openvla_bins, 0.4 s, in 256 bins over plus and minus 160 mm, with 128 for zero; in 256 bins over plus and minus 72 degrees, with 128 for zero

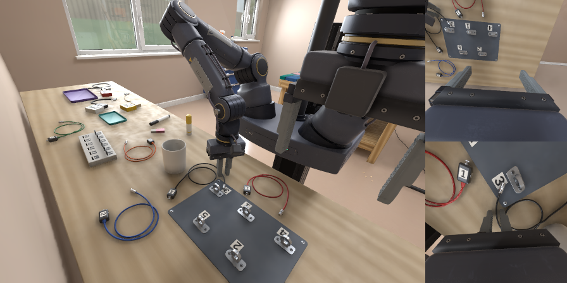R 36 101 632, -5 86 51, -96 11 -27, 16. L 142 27 234, -5 86 51, 69 40 -60, 110. Base. Camera 426, 5 -86 -51

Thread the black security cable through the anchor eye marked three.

127 132 131 128 127 127 0 128 128 128 128 128 128 255 128 128 128
